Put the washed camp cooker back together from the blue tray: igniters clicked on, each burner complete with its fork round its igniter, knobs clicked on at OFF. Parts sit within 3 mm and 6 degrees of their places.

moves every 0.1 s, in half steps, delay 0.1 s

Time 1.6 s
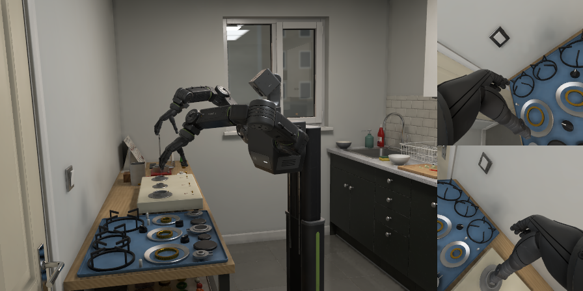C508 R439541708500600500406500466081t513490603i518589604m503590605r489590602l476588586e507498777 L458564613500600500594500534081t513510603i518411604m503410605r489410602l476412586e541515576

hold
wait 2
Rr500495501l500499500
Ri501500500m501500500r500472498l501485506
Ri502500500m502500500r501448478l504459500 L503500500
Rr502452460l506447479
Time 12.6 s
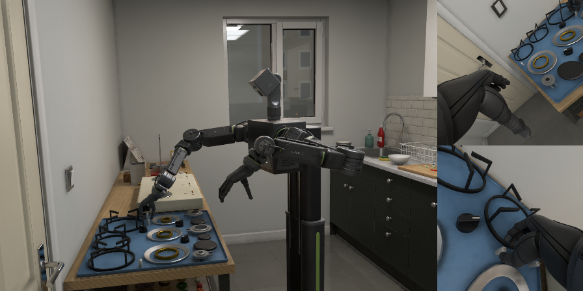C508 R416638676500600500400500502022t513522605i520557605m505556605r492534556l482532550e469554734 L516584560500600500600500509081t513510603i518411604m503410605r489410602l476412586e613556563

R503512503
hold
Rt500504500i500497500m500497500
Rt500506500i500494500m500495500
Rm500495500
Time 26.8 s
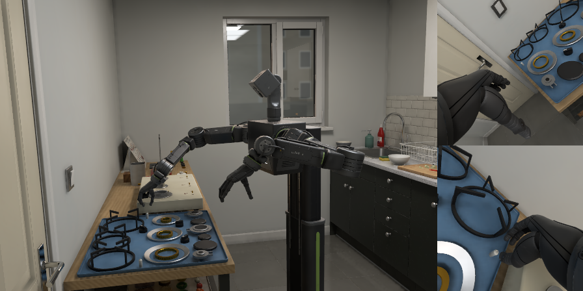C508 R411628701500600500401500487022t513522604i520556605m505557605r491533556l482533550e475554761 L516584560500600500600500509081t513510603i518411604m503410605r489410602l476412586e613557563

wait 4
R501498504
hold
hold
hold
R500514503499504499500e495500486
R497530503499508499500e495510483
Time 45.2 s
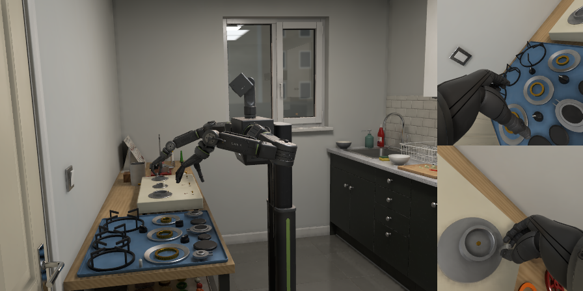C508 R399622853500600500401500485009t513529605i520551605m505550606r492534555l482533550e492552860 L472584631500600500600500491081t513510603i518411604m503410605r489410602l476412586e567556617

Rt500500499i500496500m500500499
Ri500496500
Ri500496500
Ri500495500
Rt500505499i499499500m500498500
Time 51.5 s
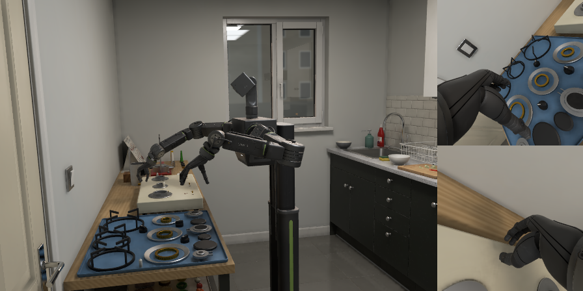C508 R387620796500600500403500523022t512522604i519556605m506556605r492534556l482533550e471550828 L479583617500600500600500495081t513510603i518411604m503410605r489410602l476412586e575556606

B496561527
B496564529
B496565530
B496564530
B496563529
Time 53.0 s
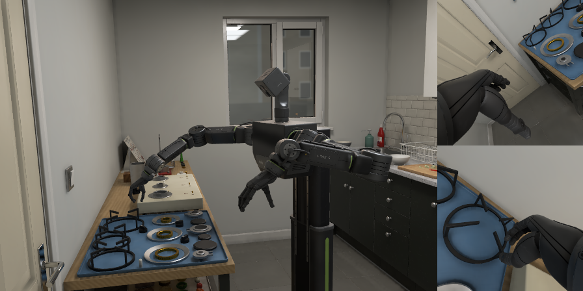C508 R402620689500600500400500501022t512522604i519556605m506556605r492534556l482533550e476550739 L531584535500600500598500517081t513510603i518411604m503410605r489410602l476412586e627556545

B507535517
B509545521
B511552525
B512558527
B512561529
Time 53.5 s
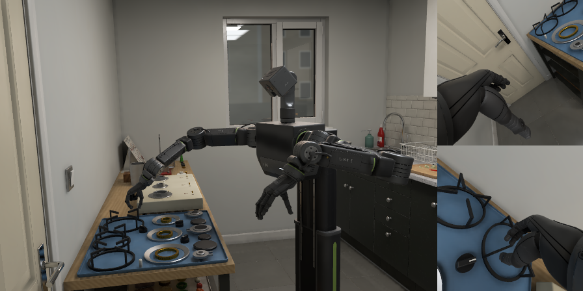C508 R406620658500600500400500495022t512522604i519556605m506556605r492534556l482533550e477550713 L544584512500600500597500524081t513510603i518411604m503410605r489410602l476412586e639556529

B513564530
B513564530
B513563530
B512561529
B511556526
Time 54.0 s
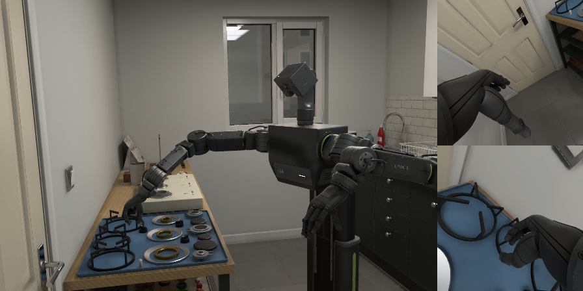C508 R416620606500600500401500484022t512522604i519556605m506556605r492534556l482533550e481550669 L570584476500600500594500534081t513510603i518411604m503410605r489410602l476412586e662556504

B509549523
B508541519
B507532515
B505522510
B502511506
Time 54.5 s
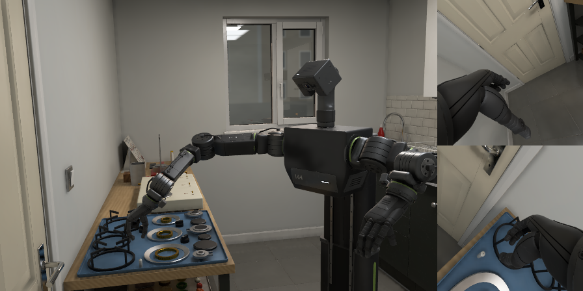C508 R428619569500600501403500476022t512522604i519556605m506556605r492534556l482533550e487550637 L592584451499600500591501541081t513510603i518411604m503410605r489410602l476412586e681556486

hold
hold
hold
hold
hold
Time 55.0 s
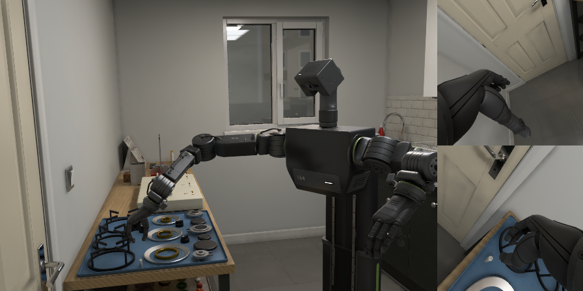C508 R429620565500600500403500475022t512522604i519556605m506556605r492534556l482533550e488550633 L594583450500600500591500542081t513510603i518411604m503410605r489410602l476412586e684556484

R504508502
R505518509
R504532513
R503540511
R503538506
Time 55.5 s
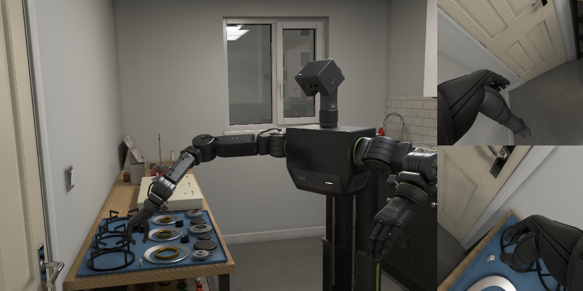C508 R430622565500600500403500475022t512522604i519556605m506556605r492534556l482533550e488551633 L594584449499600500591500542081t513510603i518411604m503410605r489410602l476412586e684556484

R503530503
R501518501
hold
hold
hold
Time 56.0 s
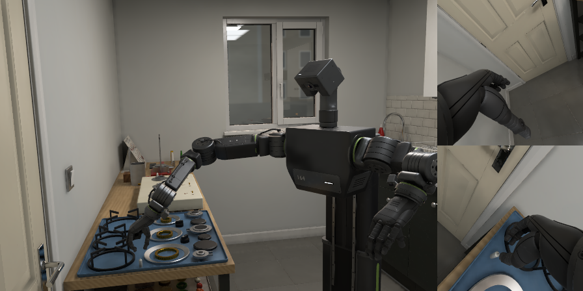C508 R430628566500600500403500475022t512522604i519556605m506556605r492534556l482533550e488554632 L594584449500600500591500542081t513510603i518411604m503410605r489410602l476412586e684556484

hold
R500512506
R498526510499502501500
R500546511
R500558508
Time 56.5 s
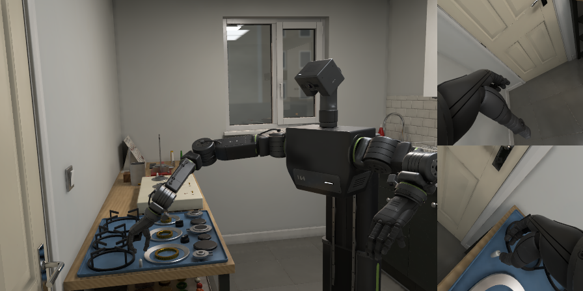C508 R430631567500600500403500476022t512522604i519556605m506556605r492534556l482533550e488555632 L594584449500600500591500542081t513510603i518411604m503410605r489410602l476412586e684556484

R501558504
R500546503
R501528501
hold
hold
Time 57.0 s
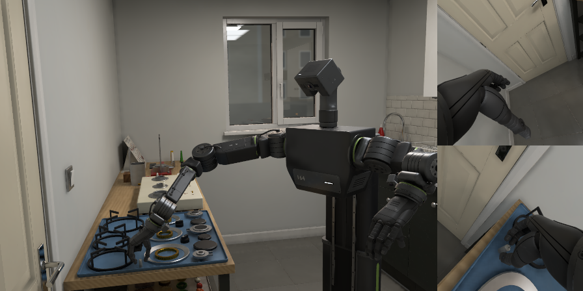C508 R429640567500600500403500476022t512522604i519556605m506556605r492534556l482533550e489560629 L594584449500600500591500542081t513510603i518411604m503410605r489410602l476412586e684556484

Rt500503500i500499500m500498500
Rt500505500i500497500m500496500
hold
Rt500504500i500497500m500496500
Rt500504500i500497500m500496500
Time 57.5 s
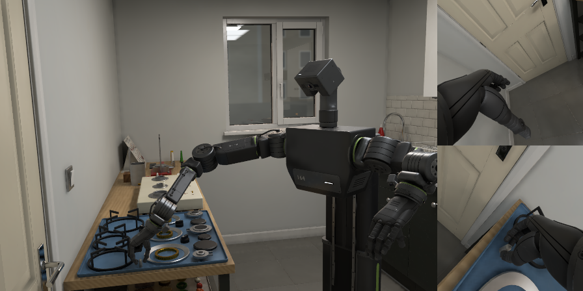C508 R430641567500600500403500476015t512526604i519554605m506553605r492534556l482533550e489560629 L594584449500600500591500542081t513510603i518411604m503410605r489410602l476412586e684556484

Rt500504500i500497500m500496500
Rt500504500i500497500m500496500
Rt500499500i500496500m500501500
hold
Ri500496501
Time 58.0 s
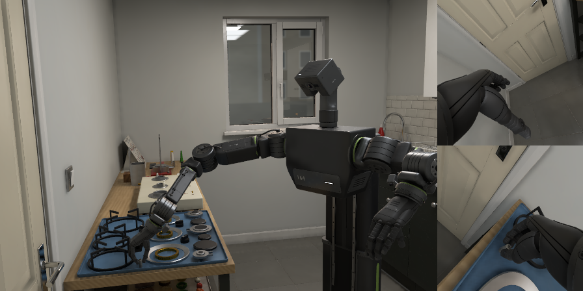C508 R430641567500600500403500476009t512528605i519549605m506550605r492534556l482533550e489560629 L594584449500600500591500542081t513510603i518411604m503410605r489410602l476412586e684556484

Ri500496500
Ri500495500
Rt500503499i500498499m500499500
Rt501508498i500497499m499497499r500500498l500500498
Rt501506499i500499499
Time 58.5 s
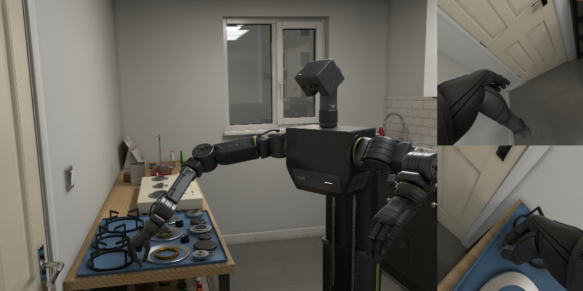C508 R430641567500600500403500476007t512528604i520545605m506551605r492534556l482533550e489560629 L594584449500600500591500542081t513510603i518411604m503410605r489410602l476412586e684556484

Rt501504499m500499499r500500497l501500498
Ri499498499m500498499l501500498
Rt500504499r500500498
Ri499497499m500497499r500500498l500500498
Rr500500498
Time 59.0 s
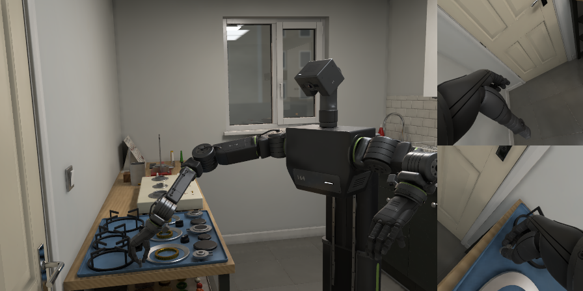C508 R430641567500600500403500476005t513530604i520545605m505550605r492534552l483533547e489560629 L594584449500600500591500542081t513510603i518411604m503410605r489410602l476412586e684556484

Rl500501498
R501490501t500505498m500497499r500501498e497488494
R501478501t500506498e497482500
R501454504500502500500l500501499
R501428504500508500500r499501499
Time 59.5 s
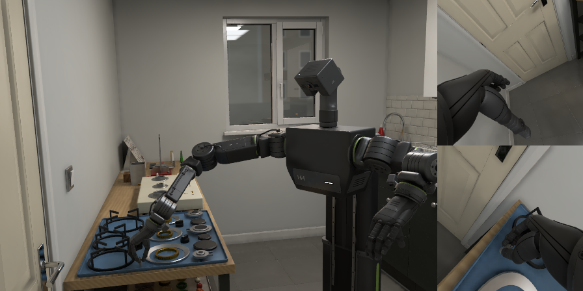C508 R429639567499600500403499476004t512530604i519544605m505550605r492535550l482534545e488559629 L594584449500600500591500542081t513510603i518411604m503410605r489410602l476412586e684556484

R501406510500514500500m500496499l500501499
R501390518500522500500r500501499
R502390534500526500500t500507498i499497499r500501499l500500499
R502398551501528499500m500496498r500501498
R502418565501524499500l500500499e510464551
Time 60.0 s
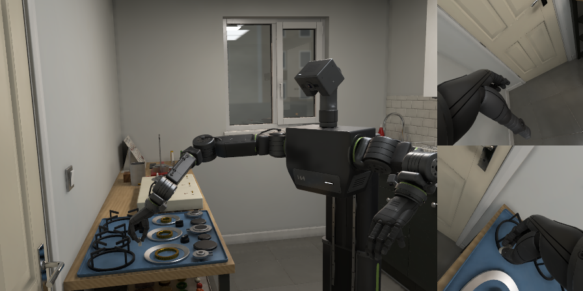C508 R429620570499600500401499488004t512530604i519544605m505550605r492536548l482535544e489551635 L594584449500600500591500542081t513510603i518411604m503410605r489410602l476412586e684556484

R501444571501520499500m500495498
R502470565500516500500
R502492551
R502500534500506500500
R501502518
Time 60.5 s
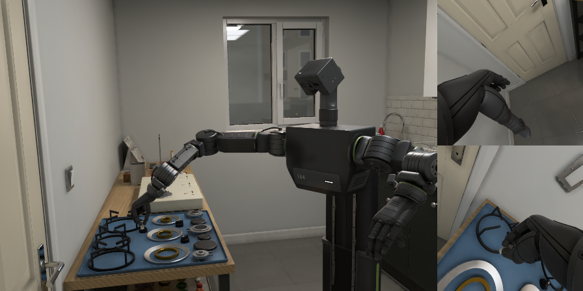C508 R429611583499600500400499500004t512530604i519544605m506550605r491536547l482535543e491546645 L594584449499600500591500542081t513510603i518411604m503410605r489410602l476412586e684556484

hold
hold
hold
B500499499
B499494495
B497485487
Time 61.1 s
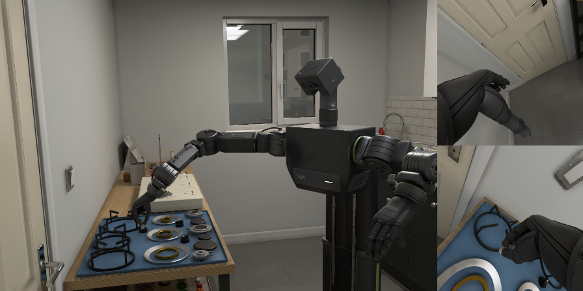C508 R429611584500600500400500501004t512530604i519544605m506550605r491536547l482535543e492547647 L594584449500600500591500542081t513510603i518411604m503410605r489410602l476412586e684556484

B495474477
B493463467
B490454458
B488446451
B487441446
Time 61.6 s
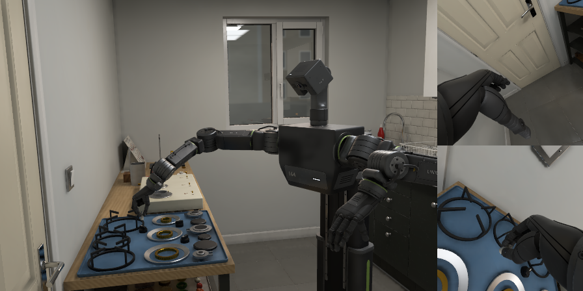C508 R423611615500600500401499511004t512530604i519544605m506550605r491536547l482535543e491547672 L574584464499600500594500533081t513510603i518411604m503410605r489410602l476412586e666555492

B486437442
B485435440
B485434440
B485435441
B486439444
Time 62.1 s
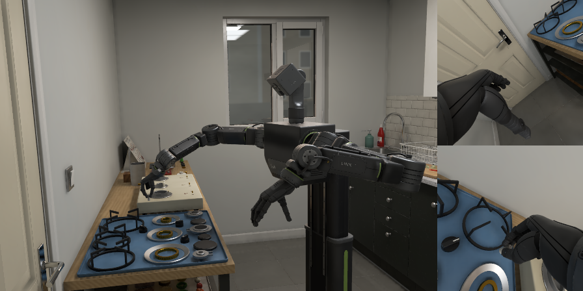C508 R418611685500600500405500531004t512530604i519544605m506550605r491536547l482535543e496547726 L534584506500600500599500513081t513510603i518411604m503410605r489410602l476412586e631556513

B488444449
B490452456
B492460464
B494470473
Ri500498499m499494497 B496480482
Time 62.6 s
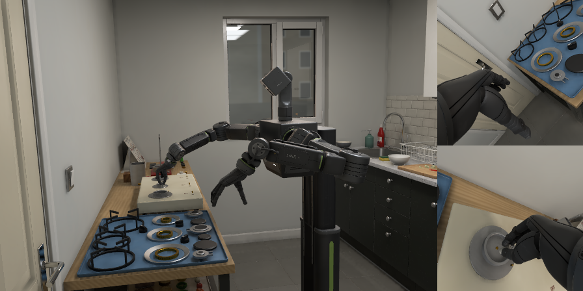C508 R425612744500600500412500547004t512530604i519544605m506550605r491536547l482535543e510547770 L509583548500600500600500495081t513510603i518411604m503410605r489410602l476412586e605556537

B498491492
hold
hold
Rt500504499i500500501m500496498
Rr500500501l500500501
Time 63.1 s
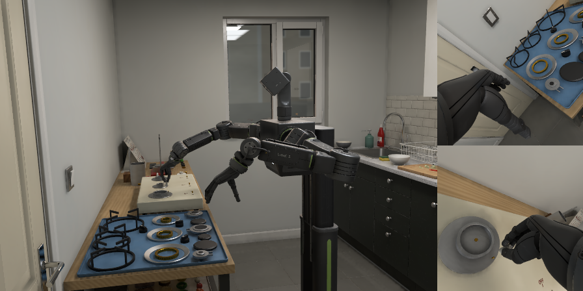C508 R428611753500600500413499550003t512530604i520544604m505549604r491536547l482535543e513547778 L505584555500600500600500492081t513510603i518411604m503410605r489410602l476412586e601556542

Rr500499501
Ri500499499m500497499
hold
hold
hold
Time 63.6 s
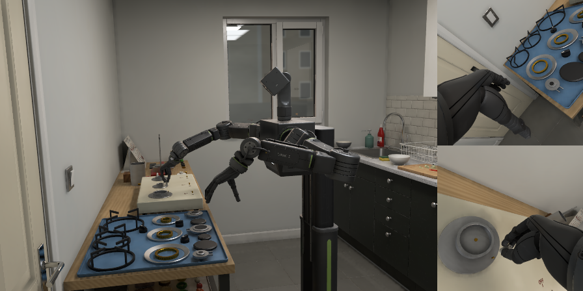C508 R428611754500600500414500550004t512530604i520544605m505549605r492535548l481535544e513547778 L505584555500600500600500492081t513510603i518411604m503410605r489410602l476412586e601556542

hold
hold
hold
R506500503
R508500503501502499500
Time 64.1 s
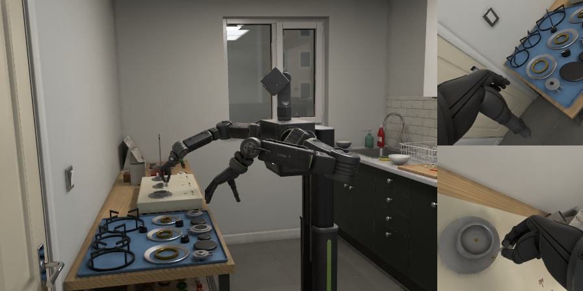C508 R428611754500600500414500550004t512530604i520544605m505550605r492535548l481535544e513547778 L505584555500600500600500492081t513510603i518411604m503410605r489410602l476412586e601556542

R511502503500502497500
R511506503500502497500
R508510503500502497500
R507512502
R503512500
